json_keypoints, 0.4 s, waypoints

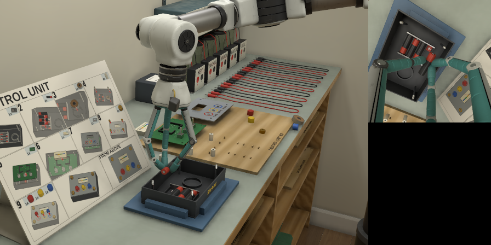R 490 238 87, 0 7 -100, 100 -1 0, 8, tips 0 -14 199, 6 7 197, -4 7 197. Base. Camera 45 1179 616, 37 -85 -37, -91 -41 5
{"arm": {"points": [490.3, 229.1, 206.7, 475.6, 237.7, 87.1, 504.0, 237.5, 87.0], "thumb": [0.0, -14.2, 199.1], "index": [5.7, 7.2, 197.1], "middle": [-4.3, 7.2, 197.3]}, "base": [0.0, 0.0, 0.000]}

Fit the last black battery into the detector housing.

{"arm": {"points": [486.1, 233.1, 172.2, 476.6, 239.9, 52.4, 496.6, 239.5, 52.4], "thumb": [0.0, -1.4, 194.8], "index": [-1.8, -0.7, 193.3], "middle": [3.5, -2.6, 193.3]}, "base": [0.1, -0.1, 0.000]}
